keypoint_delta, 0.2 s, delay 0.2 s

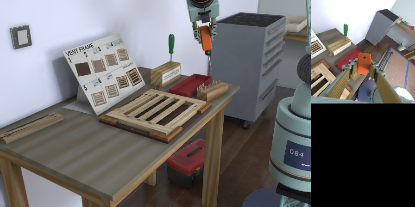R 220 322 1472, 18 75 64, 98 -22 -2, 41. Camera 627, 0 40 91, 100 1 0

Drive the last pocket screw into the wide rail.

R542490519518483516499504492
